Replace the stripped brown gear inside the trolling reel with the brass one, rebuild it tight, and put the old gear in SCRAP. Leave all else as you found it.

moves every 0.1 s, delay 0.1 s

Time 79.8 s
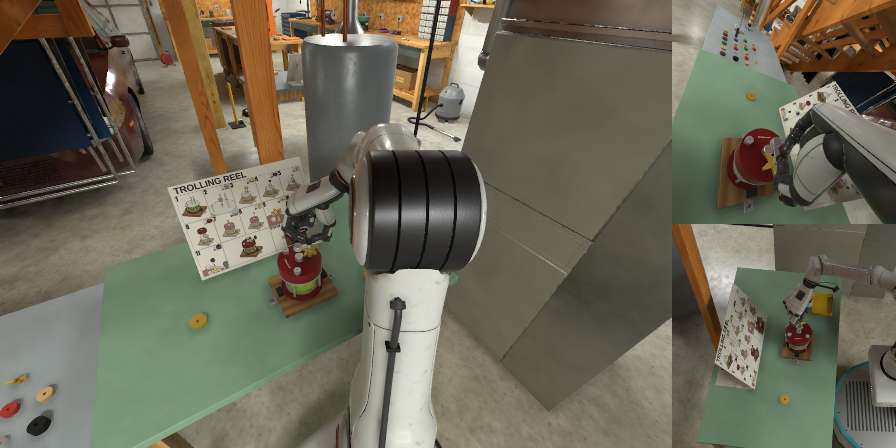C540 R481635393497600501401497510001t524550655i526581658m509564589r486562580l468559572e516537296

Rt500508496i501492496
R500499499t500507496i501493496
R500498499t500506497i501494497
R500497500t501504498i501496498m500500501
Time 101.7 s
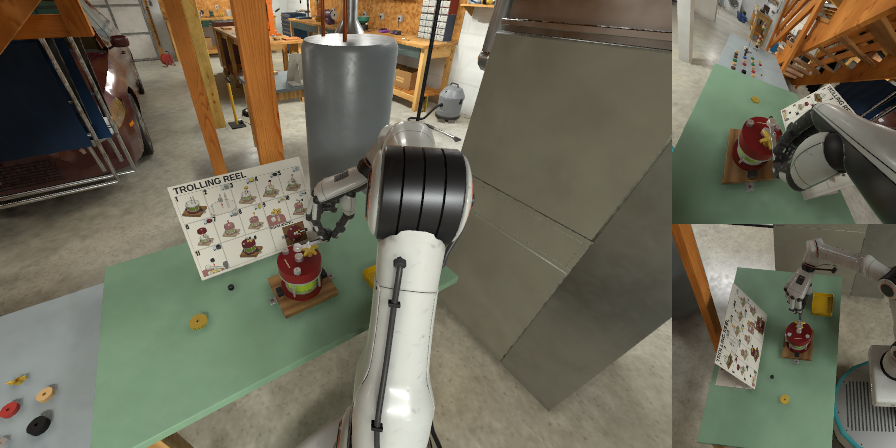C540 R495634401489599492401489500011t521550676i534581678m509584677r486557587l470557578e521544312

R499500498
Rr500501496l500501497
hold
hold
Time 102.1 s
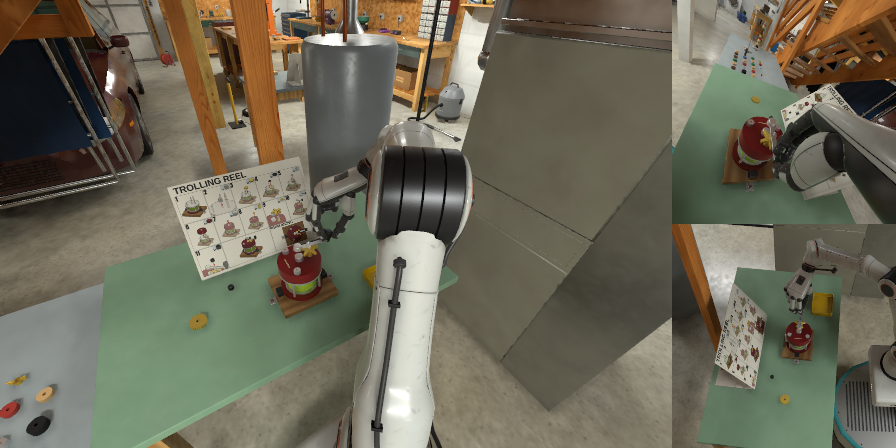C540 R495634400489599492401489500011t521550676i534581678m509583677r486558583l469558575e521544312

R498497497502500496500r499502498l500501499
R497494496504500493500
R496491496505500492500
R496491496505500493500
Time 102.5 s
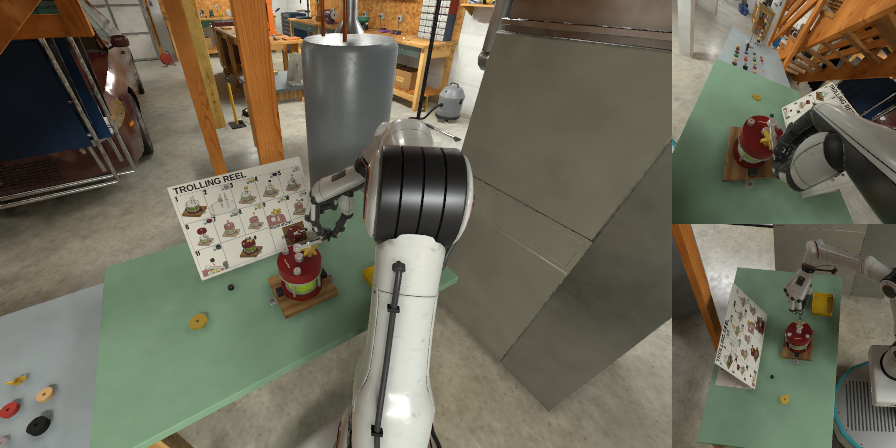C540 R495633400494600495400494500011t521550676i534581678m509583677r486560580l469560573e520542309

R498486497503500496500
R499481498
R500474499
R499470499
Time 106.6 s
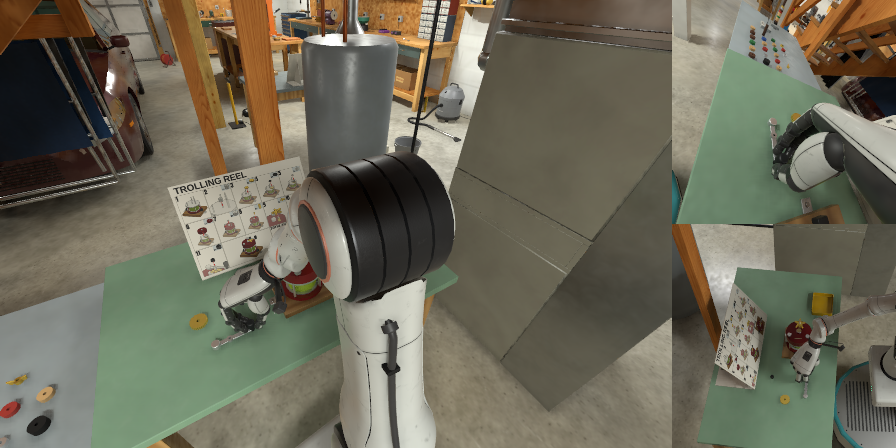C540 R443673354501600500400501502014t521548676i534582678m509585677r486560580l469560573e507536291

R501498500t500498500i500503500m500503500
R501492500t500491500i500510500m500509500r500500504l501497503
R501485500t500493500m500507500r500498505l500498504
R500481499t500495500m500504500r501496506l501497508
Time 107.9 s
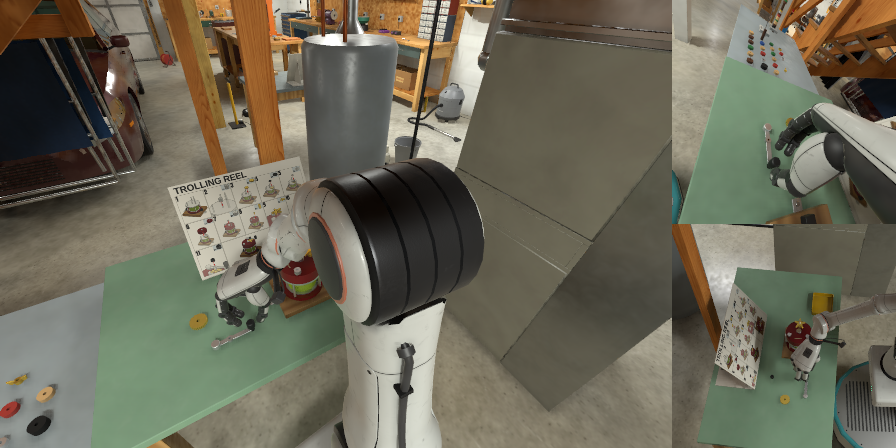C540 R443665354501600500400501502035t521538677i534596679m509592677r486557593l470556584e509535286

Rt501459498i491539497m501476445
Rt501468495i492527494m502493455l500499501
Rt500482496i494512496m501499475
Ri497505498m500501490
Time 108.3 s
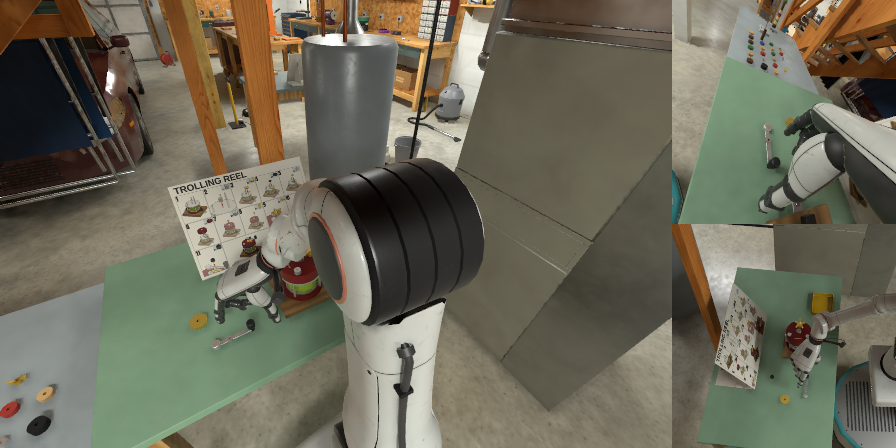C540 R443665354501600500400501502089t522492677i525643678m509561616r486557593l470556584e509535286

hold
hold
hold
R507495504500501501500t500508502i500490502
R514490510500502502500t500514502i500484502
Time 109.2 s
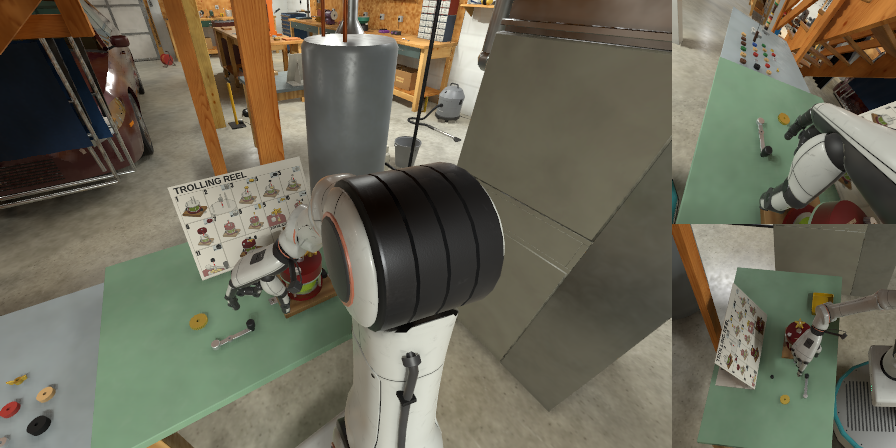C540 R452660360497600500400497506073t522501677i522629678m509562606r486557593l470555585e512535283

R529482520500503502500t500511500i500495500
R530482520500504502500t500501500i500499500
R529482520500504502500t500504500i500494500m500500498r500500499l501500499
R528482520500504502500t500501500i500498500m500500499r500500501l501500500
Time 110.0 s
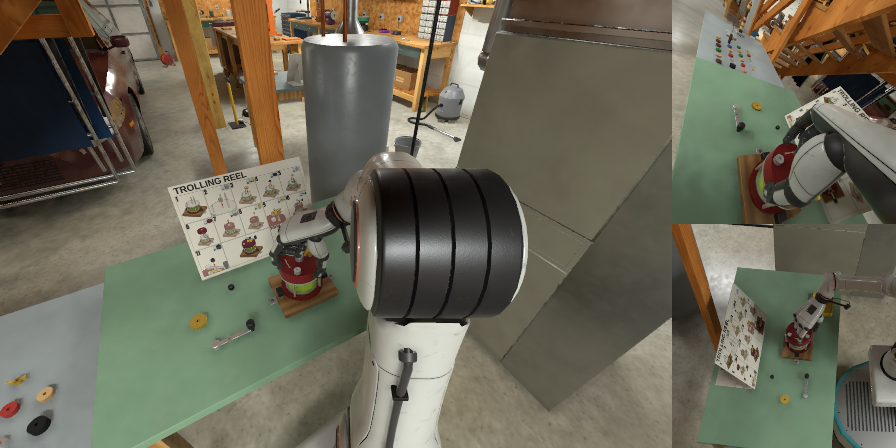C540 R477643378487599502402487518053t522515677i522616678m509562605r486557594l470555585e516535284

R522485515500503502500i500506500r500500501l500500501
R517489512500502501500
R509494507
hold
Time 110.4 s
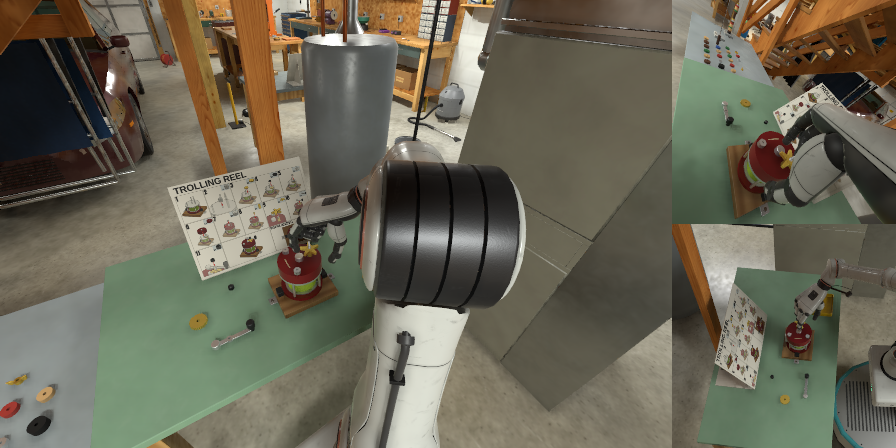C540 R486637385484599503404483522052t522516677i522617678m509562606r486557594l470556585e517535287

hold
hold
hold
hold
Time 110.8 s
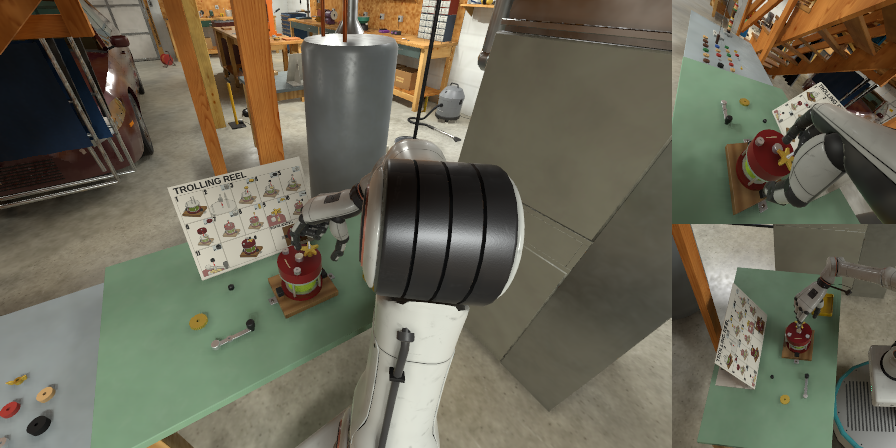C540 R487636386484599503404484522052t522516677i522617678m509562606r486557594l470556585e517535288

R499500498
hold
hold
hold
R502505501500500501500
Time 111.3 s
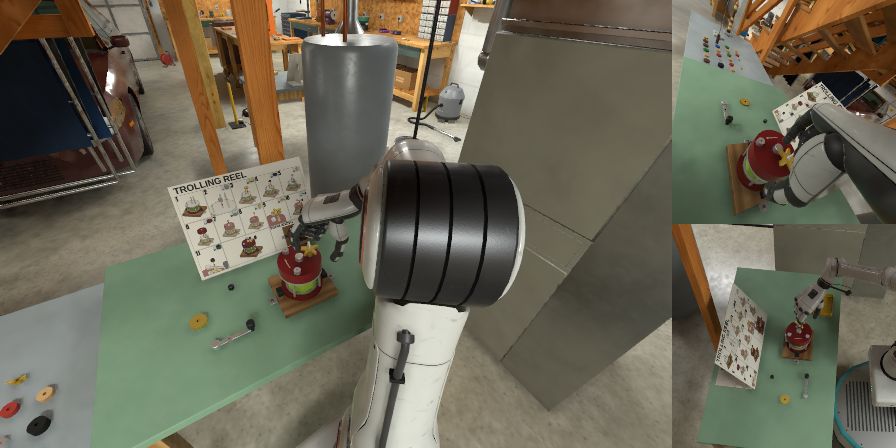C540 R487637386484599503404484522052t522516677i522617678m509562606r486557594l470556585e517535287

R504510502
R504512501
R503510500501500500500
R503506498
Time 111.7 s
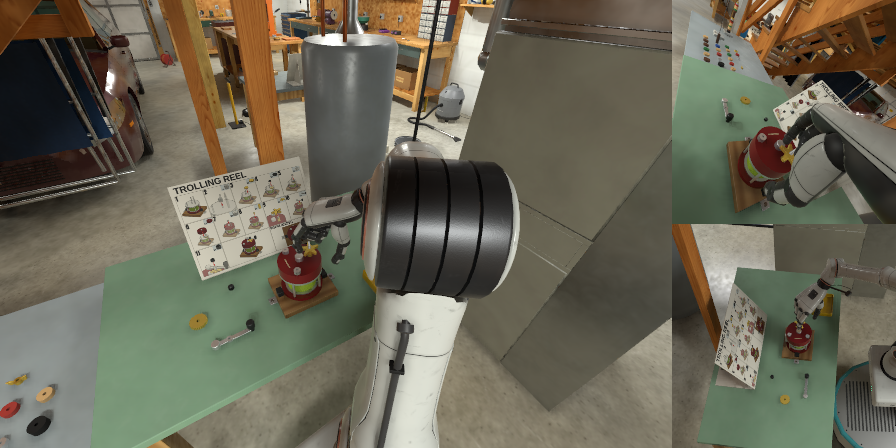C540 R488640386483599503404483522052t522516677i522617678m509562606r486557594l470556585e518536290

R504502496
R505500495
R505499495i500499500
R506499495i500497500
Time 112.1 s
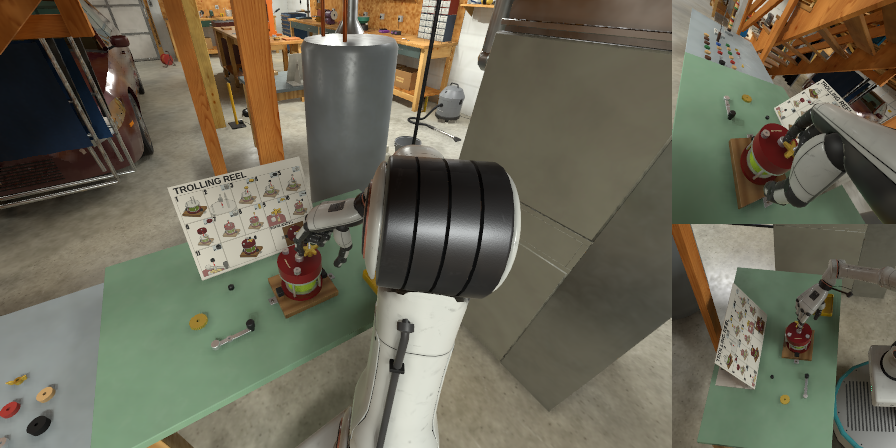C540 R489642385483599504404483522054t522516677i521620678m509562606r486557594l470556585e518536290

R508499495i500494500
R510499495i501491500
R512499496i502487500
R514499498i502484500
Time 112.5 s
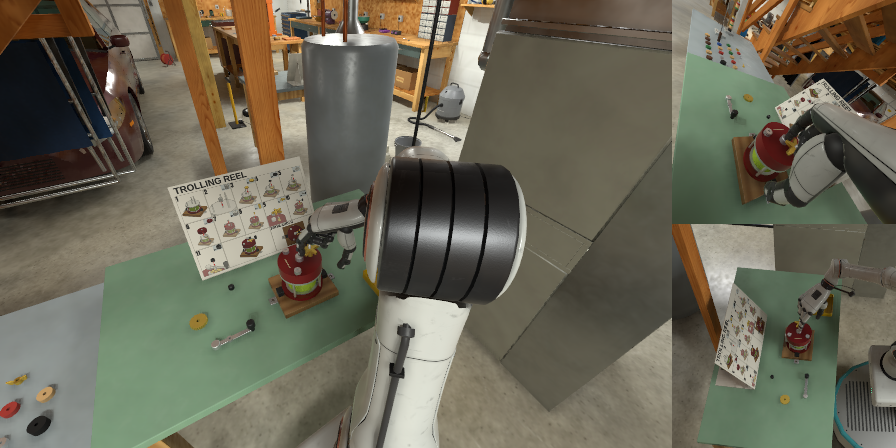C540 R492642383484599504404483523058t522516677i520627677m509562606r486557594l470556585e519536288

R514499500i502482500
R508500501i501490500
R502500501i500495500
Ri499499500
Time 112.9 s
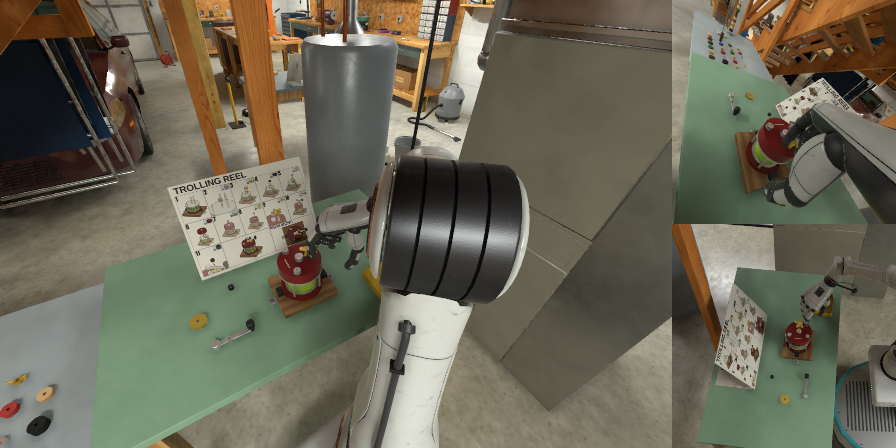C540 R497642383483599504404483522049t522516677i523610678m509562606r486557594l470556585e519536289

Ri499502500
R501499500i499504501
R506499505i499506501
R510499510i499506500
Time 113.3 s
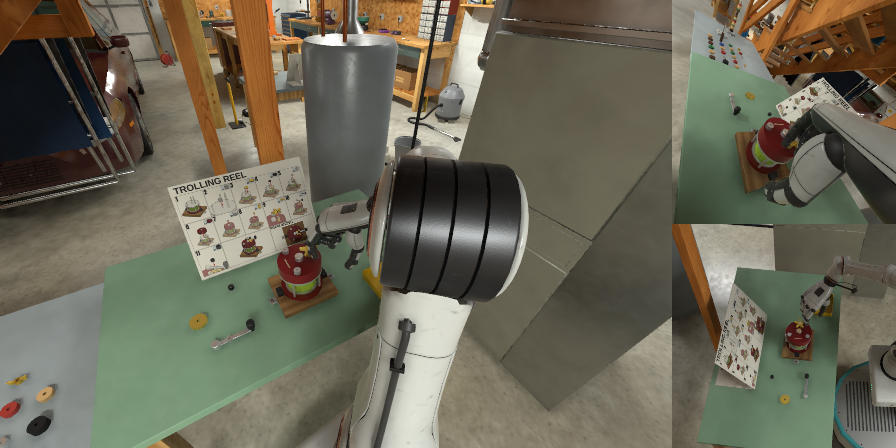C540 R497642384484599504404483522049t522516677i522610678m509562606r486557594l470556585e519536289

R509499517i499506500
R505499522
R495500523i499504500
R485500518i499503499
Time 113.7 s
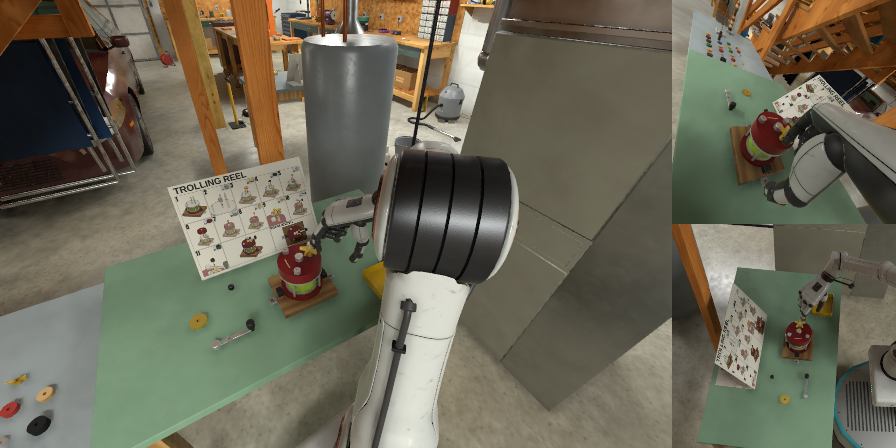C540 R500642390484599504404483522052t522516677i522616679m509562606r486557594l470556585e521537296

R478499510i499504499
R475499500
R477499489
R483499480
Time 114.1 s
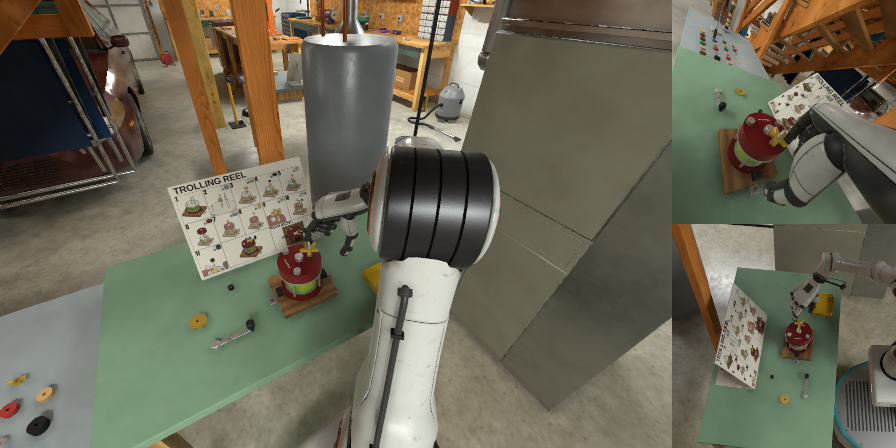C540 R492642395484599503404484522053t522516677i520618678m509562606r486557594l470556585e520538299

R493499475i501501500
R503499474
R514499479i502499501
R521499487i501497501
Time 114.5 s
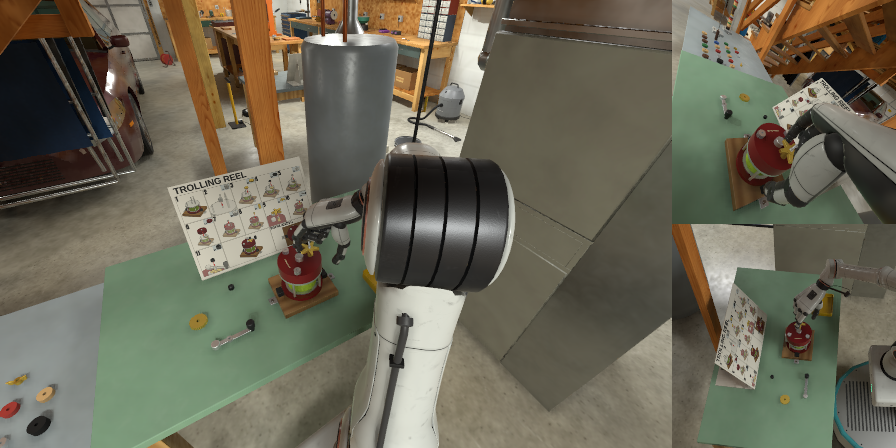C540 R489642386484599504404483523054t522516677i520621677m509562606r486557594l470556585e518536290

R523500498
R523501507i500495500
R518500517i500495500
R510499523
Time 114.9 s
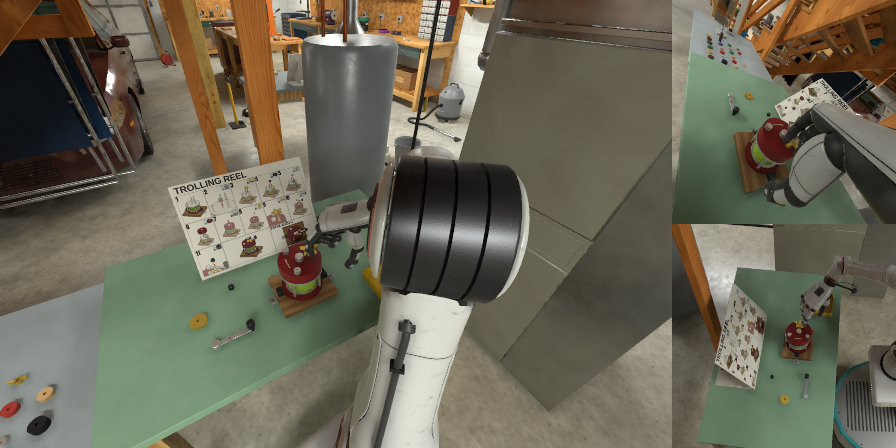C540 R498642385483598505404483522054t522516677i522619678m509562606r486557594l470556585e520536290

R498500524
R488500521
R480499513
R476499504i499503500
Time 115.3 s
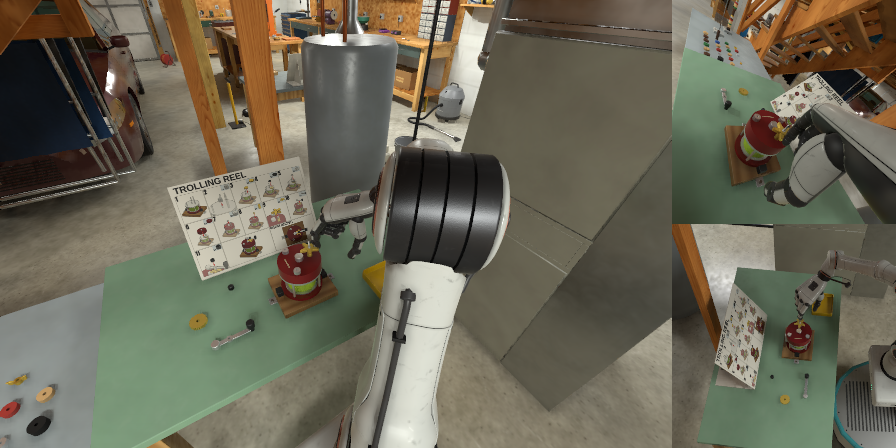C540 R498642394483599503404483522051t522516677i522613678m509562606r486557594l470556585e521538299

R477499493i500505500
R480499483
R489499477i500504499
R499499475
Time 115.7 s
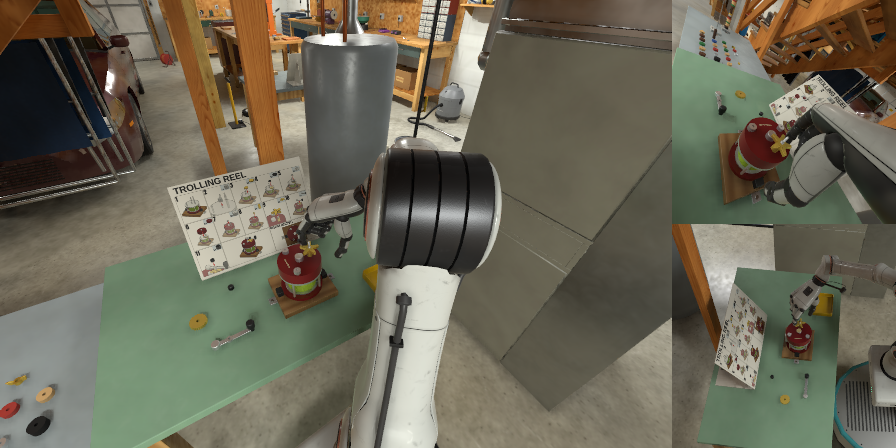C540 R489642393484599503404484522052t522516677i521617678m509562606r486557594l470556585e519537296

R509499476
R518499483i501499500
R523499493i501497501
R524500503
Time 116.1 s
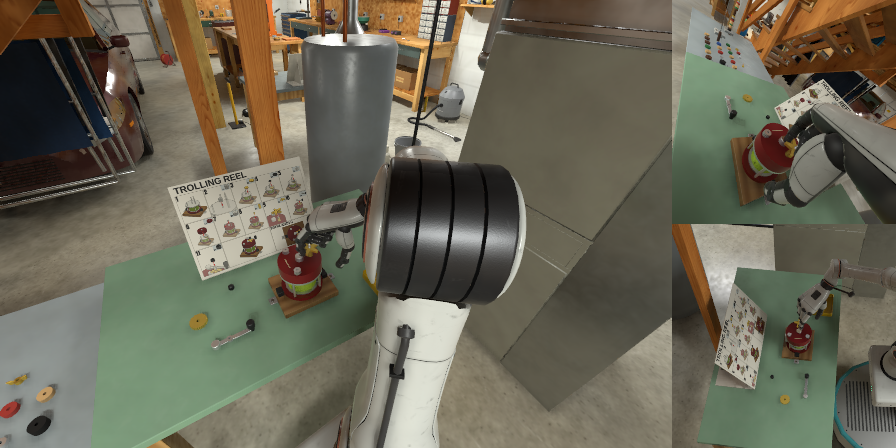C540 R492641384484599505404483522054t522516677i521621677m509562606r486557594l470556585e518535288

R520501513i501495501
R514500521
R503500524i500497500
R492499523i499500499
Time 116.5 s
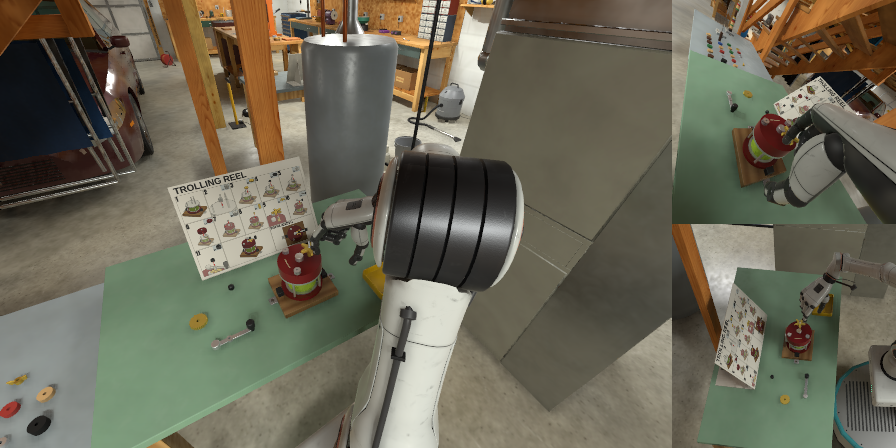C540 R500641388483598504404483522052t522516677i523616679m509562606r486557594l470556585e521537294

R483499516i498501499
R477499509i498503500
R476500498i499505500
R477499487i500505500
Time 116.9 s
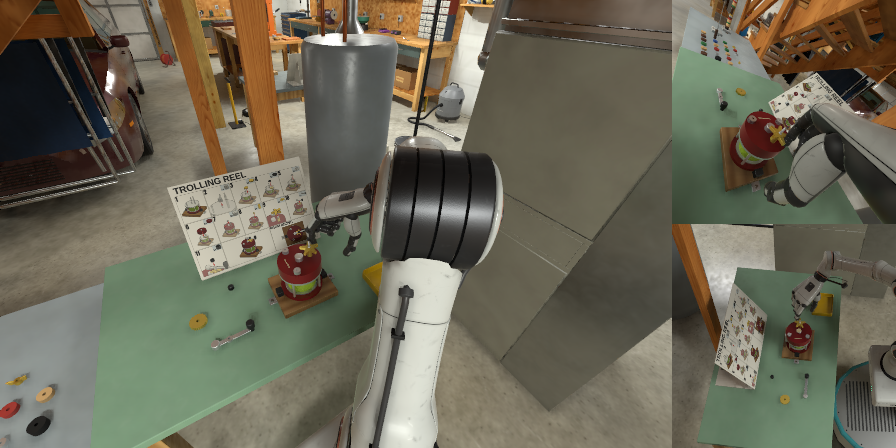C540 R494642396484599503404484522050t522516677i521613678m509562606r486557594l470556585e520539299

R485499479i500504500
R495499475
R506499475i501501500
R515499480
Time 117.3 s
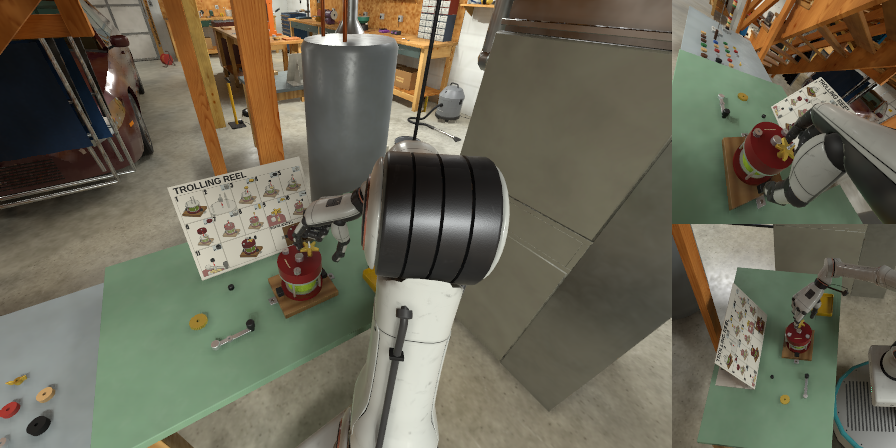C540 R488642388484599504404483523054t522516677i520619678m509562606r486557594l470556585e518536292

R521499490i501498500
R524499499i501497500
R522500509i501496500
R517500518i500495500
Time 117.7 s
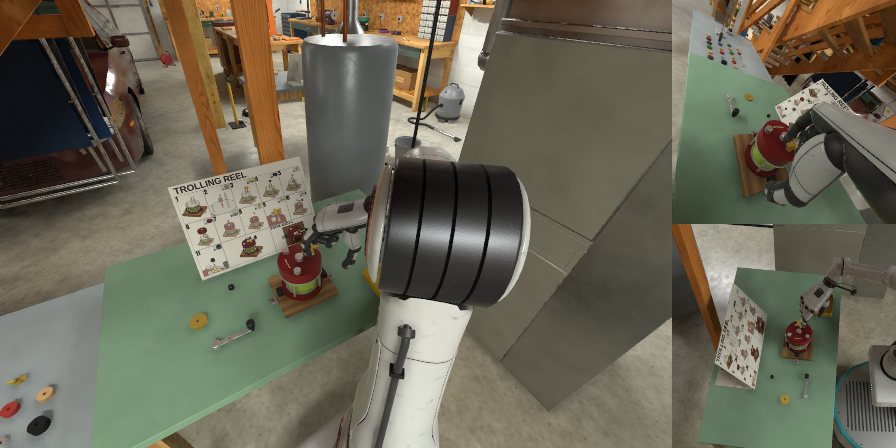C540 R496641384483598505404483522054t522516677i522621678m509562606r486557594l470556585e519536289

R507500524
R497500524
R486500520
R479499512
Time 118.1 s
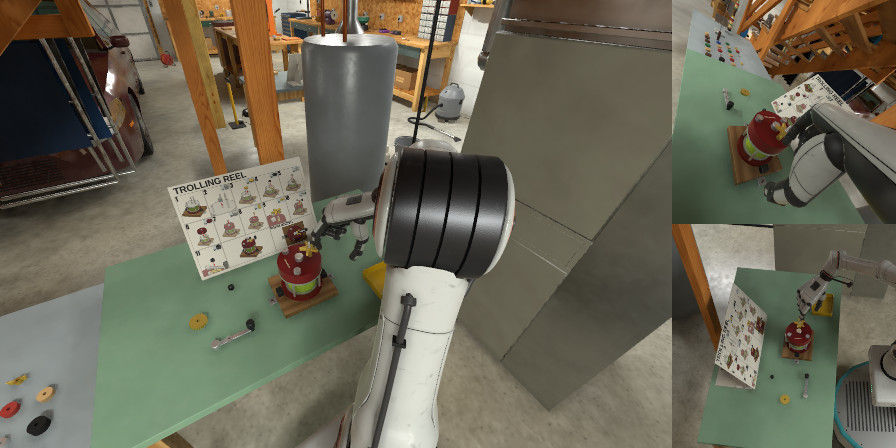C540 R499641392483599503404483522051t522516677i522614678m509562606r486557594l470556585e521538297

R476499501i499503501
R476499491i500504501
R481499481i500504501
R490499476i500503500
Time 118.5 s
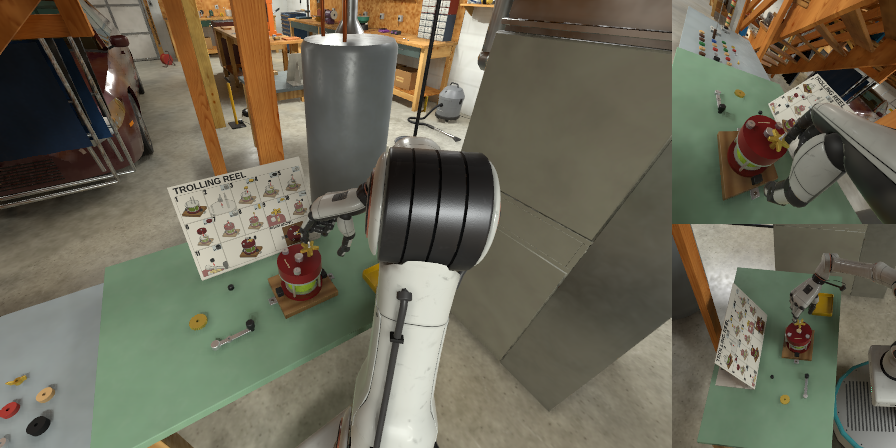C540 R490641394484599503404484522052t522516677i521616679m509562606r486557594l470556585e519538298

R502499475
R511499477
R519499485i501498500
R523499494
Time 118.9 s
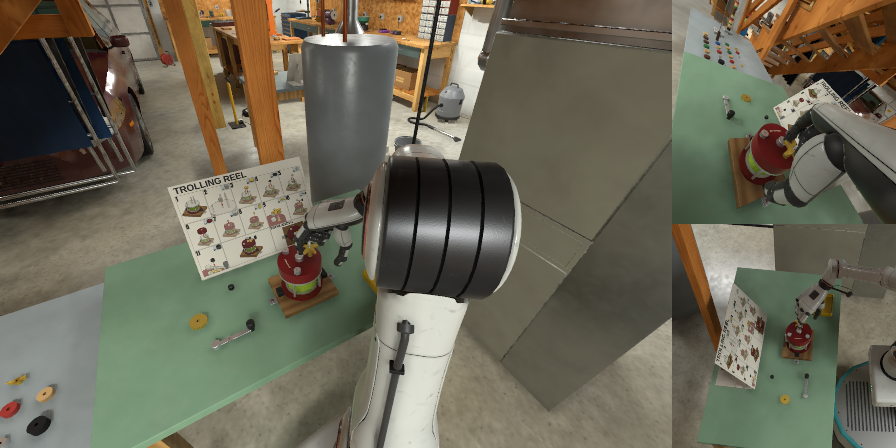C540 R490641385484599505404483523054t522516677i520620678m509562606r486557594l470556585e518536289

R521500503i501498500
R516500508
R509500507
hold
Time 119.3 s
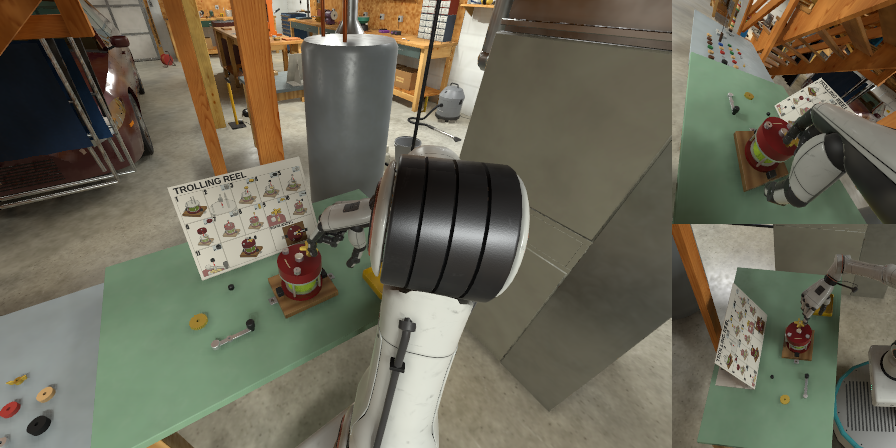C540 R499641385483598504404483522053t522516677i522618678m509562606r486557594l470556585e520536290

hold
hold
R500495498t500504500i500495499
R499490496500501500500t500508494i499490489
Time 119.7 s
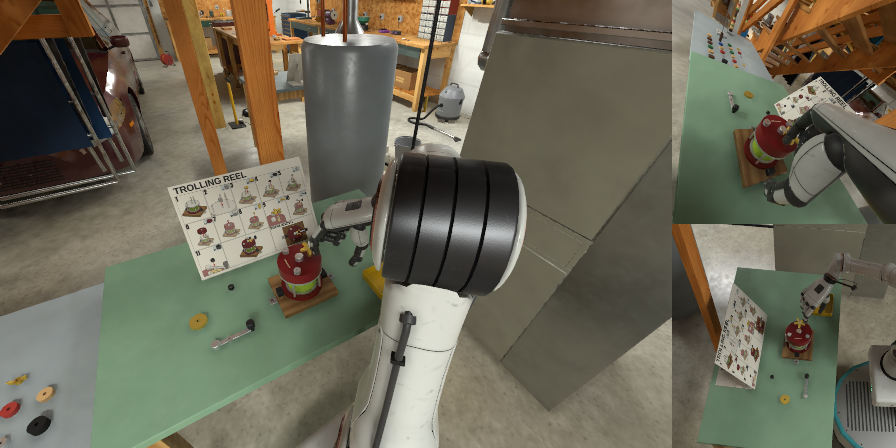C540 R499641385484599504404483522053t522516677i522617678m509562606r486557594l470556585e520536291

R495489498500505499500t500512485i500488484
R489491502499508498500t501509484i502490481
R483493506499511497500t500502492i501497491
R481496509499513496500t501504491i500500497
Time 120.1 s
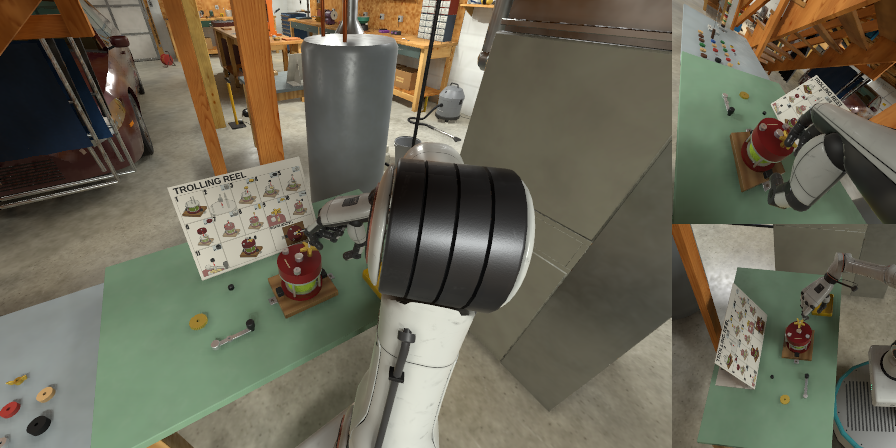C540 R497637385485599504405485529032t522529663i522602661m509562606r486557594l470556585e518535286

R481497509499513496500t501503495i500500498
R480497509499513496500
R481497509500514496500t500500499i500499499
R481497509500514497500t500501499
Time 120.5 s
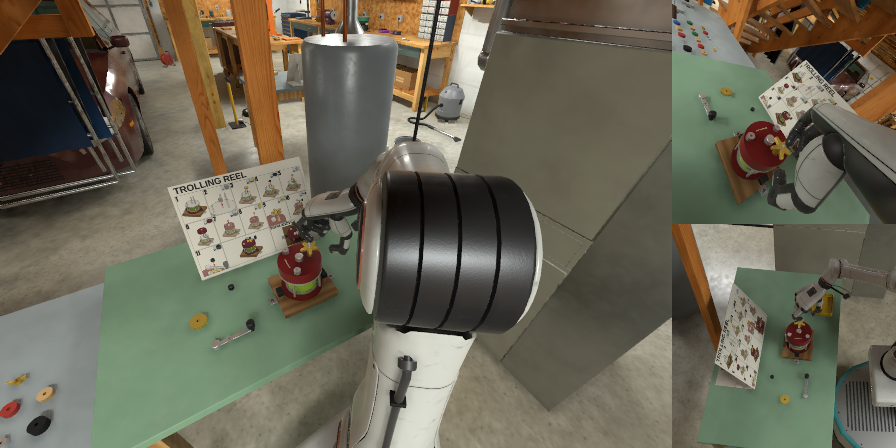C540 R489636390492600503412492547028t523532656i523601656m509562606r486557594l470556585e516534281

R482499508500512498500
R485503508500510498500
R491509504500506499500
R497513501
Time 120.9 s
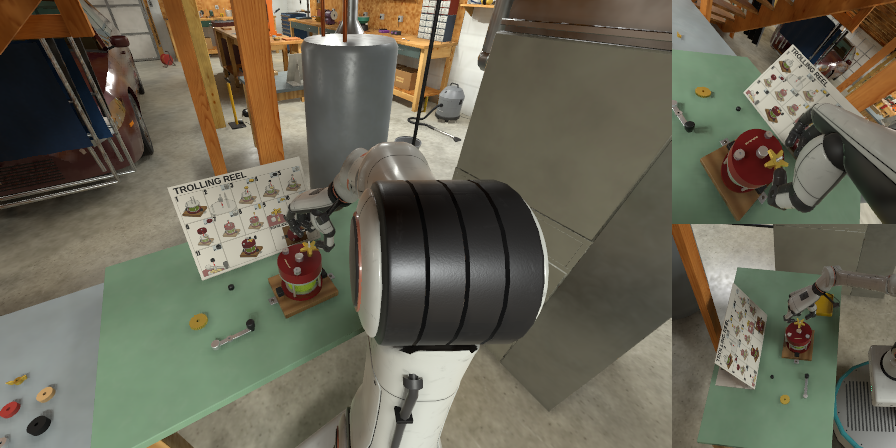C540 R482636394497600502422497563027t523533655i523601657m509562606r486557594l470556585e515534279

R501512499
R501508499501500500500t500505500i500498500
R500504499t501507500i501496500
R500502500i501495500
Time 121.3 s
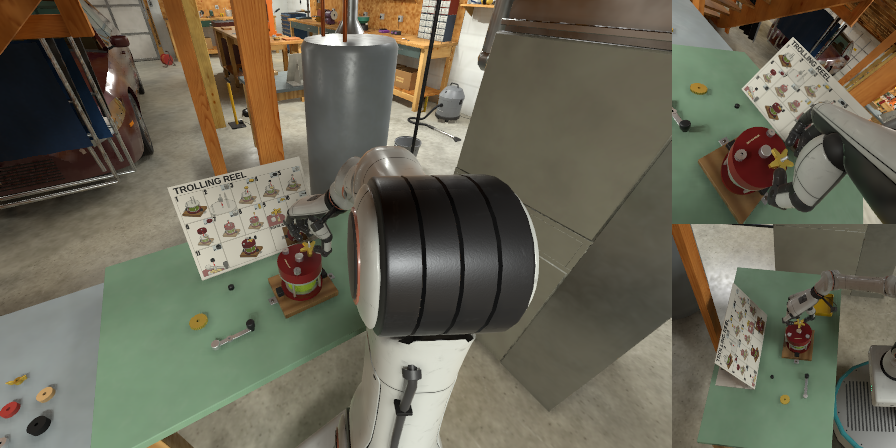C540 R481641394497600502423497564026t523534655i523600657m509562606r486557594l470556585e515534281

Ri501495500
Rt499498500i500495500
Rt500501499i500497499m500500499r500500499l500500499
Rt500505497i501495497m500499495r500500496l500500496
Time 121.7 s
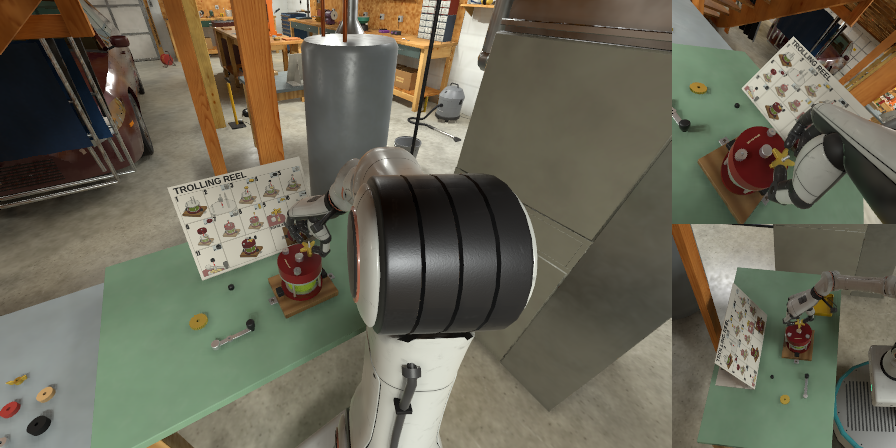C540 R481642394497600502423497564020t524537655i524596657m509562606r486557594l470556585e515534281

R501500499t500509496i501493496l501501496
Rm500500495r500500496l501501496
Rt501507498i501494499m500500495r499500496l501501496
Rt500505499i500495499r499500496
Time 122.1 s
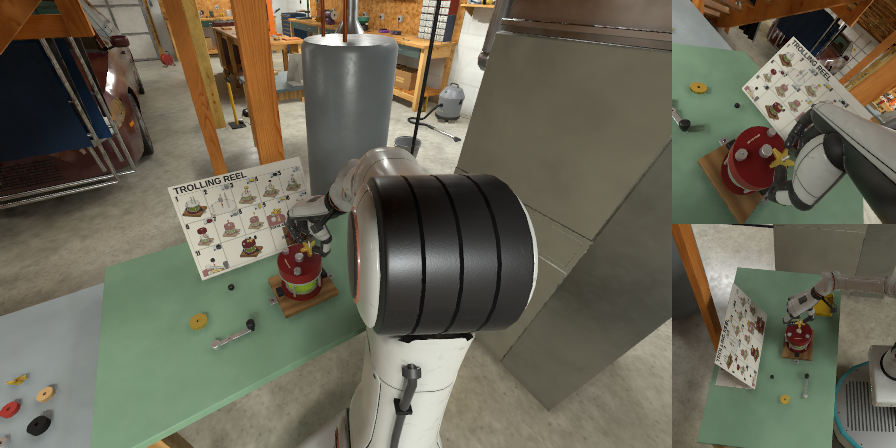C540 R481642394497600502423497564019t524537654i524595656m509561600r486557589l470556580e515534281

Ri501495499m500500496r500501496l500501497
Rm500500496r500501496l500501497
R500499500m500500496r500501496l500501497
Rm500500496r500501496l500501497
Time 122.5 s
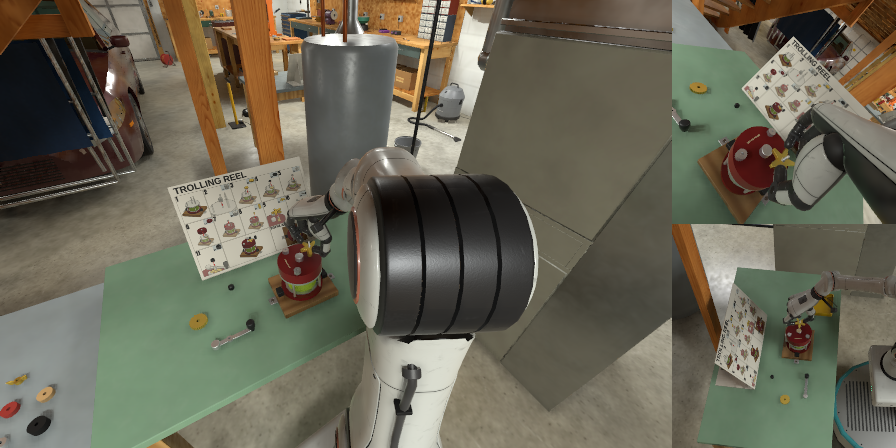C540 R481642394497600502423497564019t524537655i524595656m509562594r486558584l469558576e515534281

R500498499
R500497499m500502498r499502498l500501498
R500495500
R501490500
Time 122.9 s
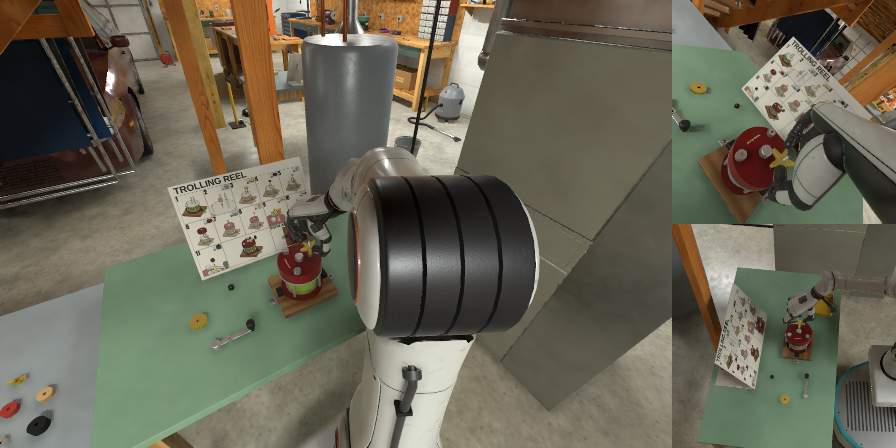C540 R481641394498600502423497564020t524537655i524595656m509562590r486559580l469559573e515534281

R501483500i500497499m500501499r500501500
R502474501l501500501
R505471505500499500500i500496498
R515479516500496500500i501495498l501500500
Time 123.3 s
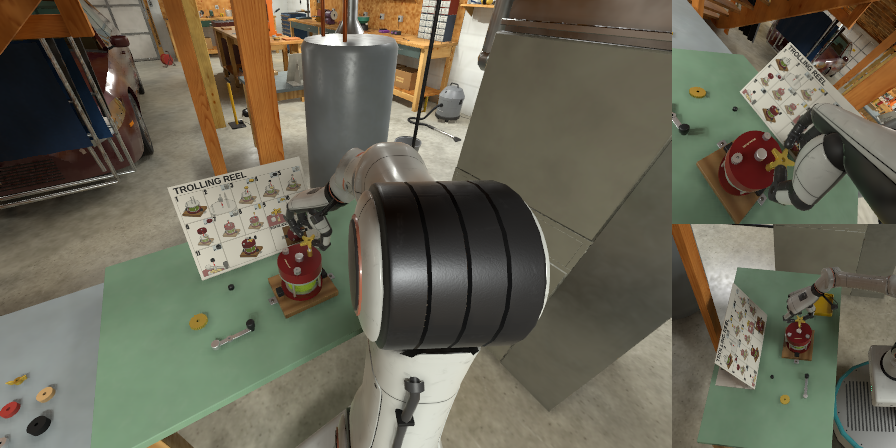C540 R481634394497600502423496564020t524538655i524595657m509564589r486560580l469559572e515534278

R525493528499493500500t500506498i501494498
R530508534499491500500i501493498
R530520534500491500500t500508497i501492497r500501499
R528528530500491500500t501509497
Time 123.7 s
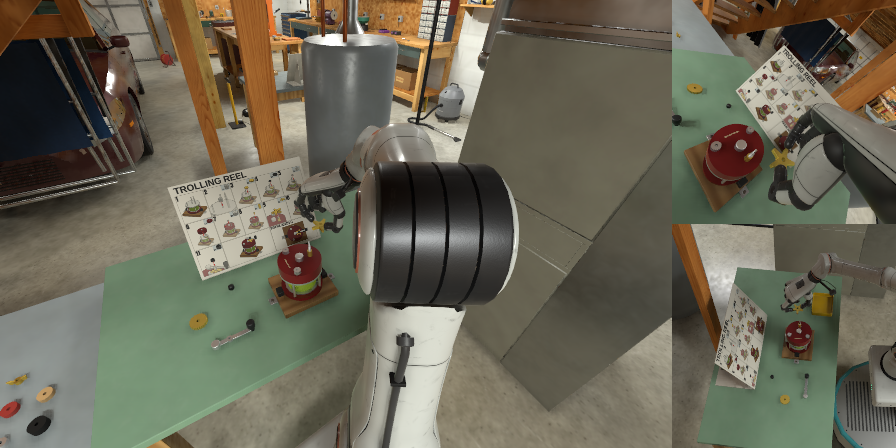C540 R490630405497600502418497557020t524538655i524595657m509564589r486561580l469559572e516536290

R526530528500492500500i502491497
R526532528500492500500
R526531528501492500500
R527532528501492500500
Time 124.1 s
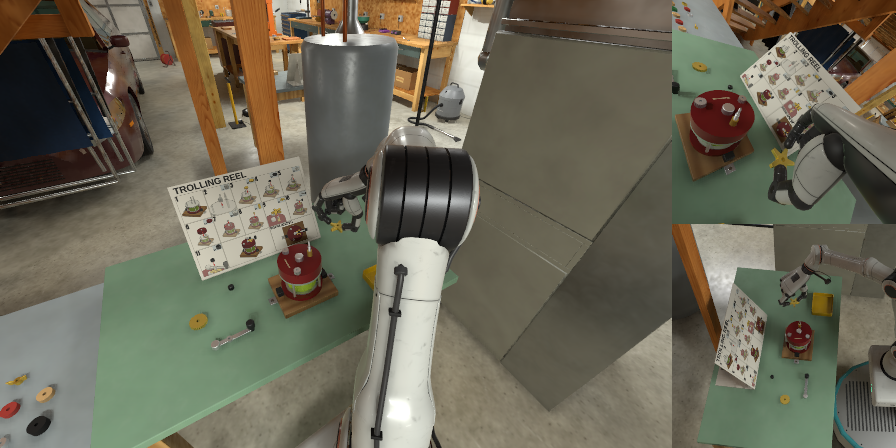C540 R502643418497600501411497545020t525538655i524595657m509564589r486561580l469559572e521543311

R526531528501491500500
R525531528501492499500
R525531528501492499500
R525530527501492500500
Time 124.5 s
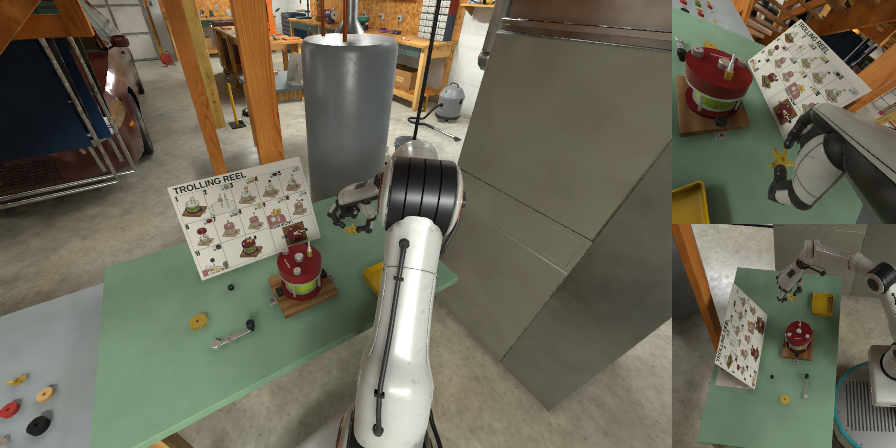C540 R514658430497600500405497533020t525538655i525595657m509564589r486561580l469559572e528557330

R525530526501492500500
R520530521501494499500
R513529514501496499500
R505522506
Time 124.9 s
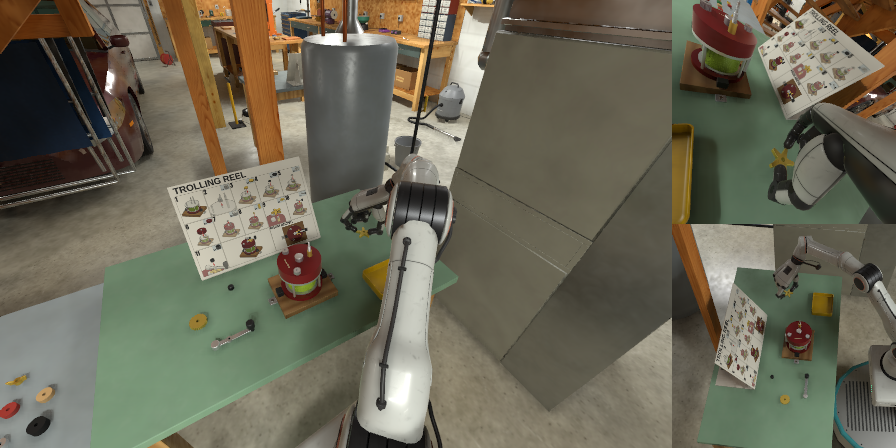C540 R524672441497600500402497521020t525538655i525595657m509564589r486561580l469559572e534576344

R501514501
R500509499
R500506499501500500500
hold
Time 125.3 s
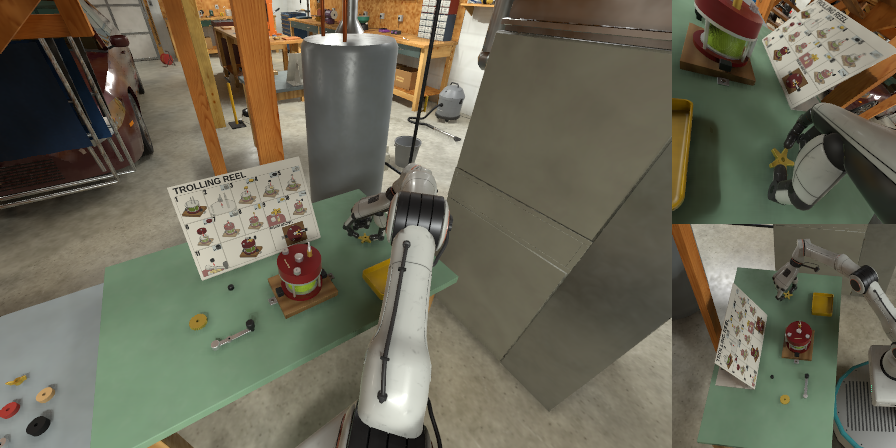C540 R526680443497600500402497519020t525538655i525595657m509564589r486561580l469559572e536582347

hold
hold
R499500498t500504498i501495498
R499501499t499500500i500499500
Rt500499500i500501500
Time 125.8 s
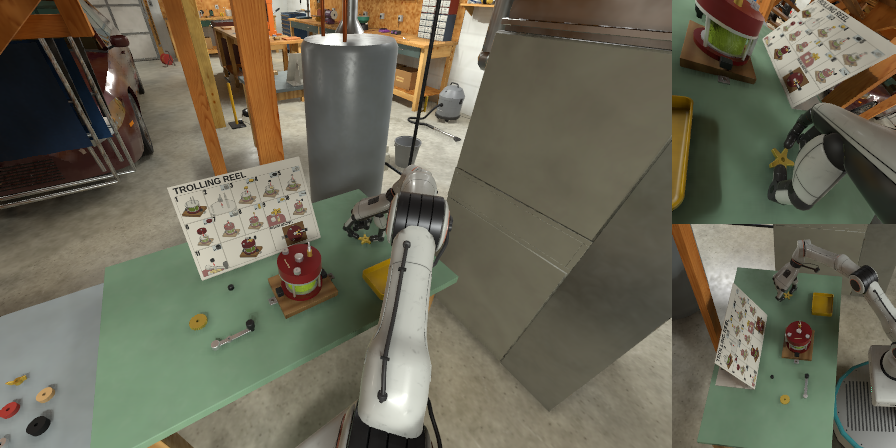C540 R526681443497600501402497519020t525538655i525595657m509564589r486561580l469559572e536582348

R500500498t500498500i500502500
Rt500497500i500503500
R500497499t500497500i500504500
R500490499t499497500i499505500m500498506r500497504l500498504
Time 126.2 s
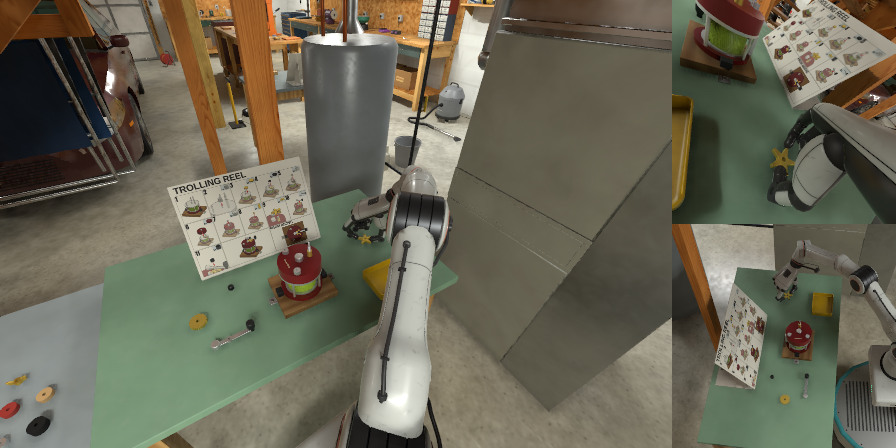C540 R526681443497600501402497519024t525536655i525597656m509564589r486561580l469559572e536582348

R498481497m500497510r500496505
R492473490500502500500i499501500m500498511r500498508l501497508
R485469482500504500500t500506500i500497500m500500510r500499511l501498509
R478468475500505500500t501512500i501491500
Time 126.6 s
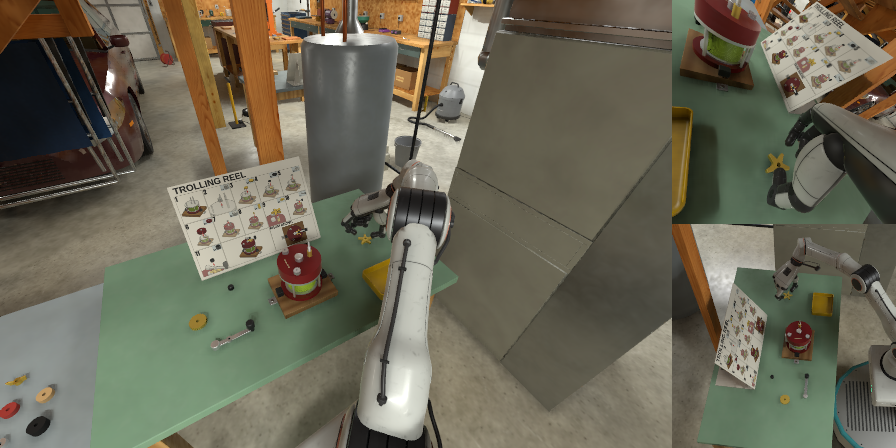C540 R524674442497600501402497521027t524533655i524601657m509561599r486558585l469557577e535577345

R474469469500506500500t500512500i501488500
R472470466500507500500t500499499i500499499r500500501
R472471467499507500500t500500498i500498498m500500498r500500498l501500499
R471471466499507501500t500498500i500496500m500500501r499500500l501500500
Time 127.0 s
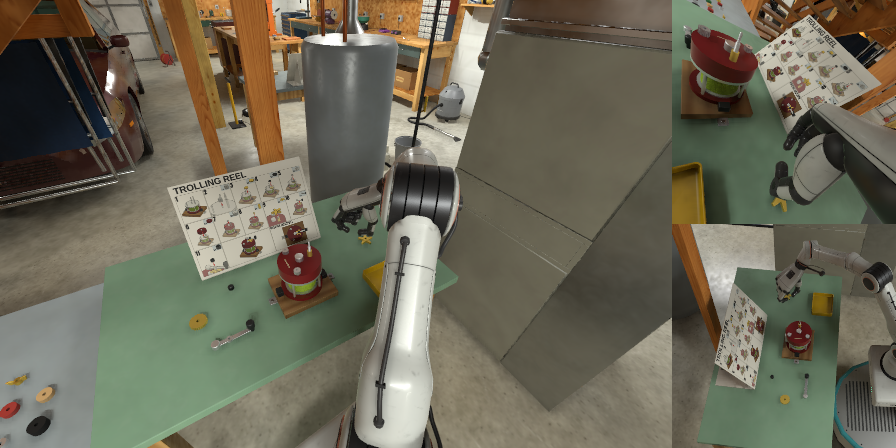C540 R514661430497600502405497530012t524543655i525592656m509562605r486557594l469556584e528557330

R472471466499506501500t500502501i500496501
R471470466499506501500t500504501i500496501r500500501l500500501
R471470467500507500500t500503499i500498499m500501500r501500500
R471471466500507500500t501505498i501495498m500500496r500501496l500501497
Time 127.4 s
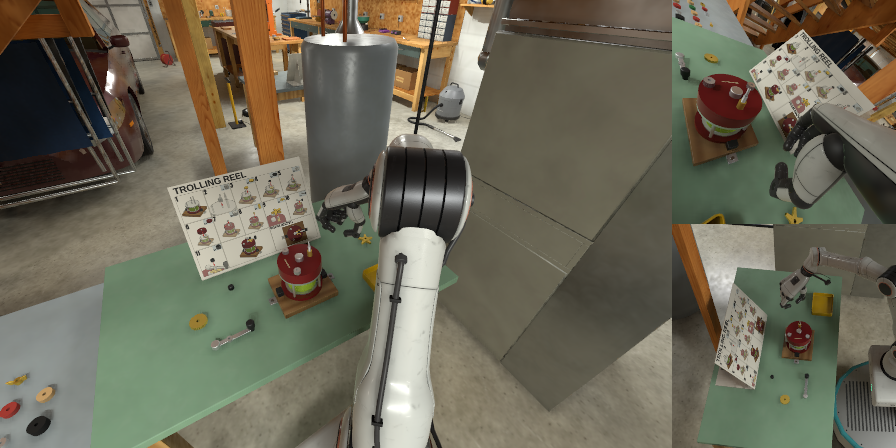C540 R501649416497600502408496540011t524543655i525589657m509561605r485557594l470556584e521544312

R472471466499506501500t500498500i500499500m500500501r499500500l501500500
R473471467499506501500t500501500i500497500m500500501r500500499l501500500
R473474468499507501500t500499501i500501501m500501502r500500502l500499502
R478490474499505500500t500501501
